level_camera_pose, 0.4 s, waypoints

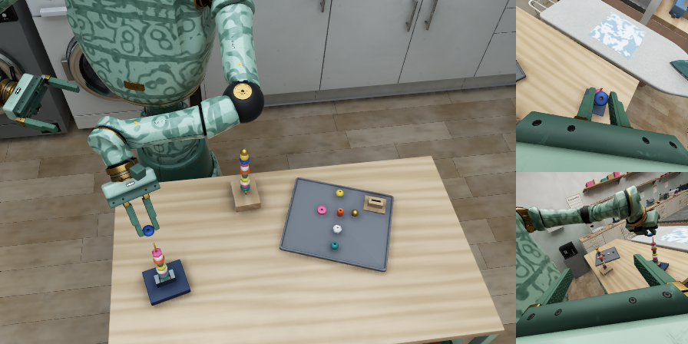R -462 887 861, 96 7 -25, -26 14 -96, 110. L -237 968 578, 32 73 -61, -88 0 -47, 25. Base. Camera 1204, 0 80 60, 100 0 0
R385722465596507475474514404110 L441742395532573439412500453025 B500500500

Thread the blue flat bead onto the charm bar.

L443743390532572439412500453021
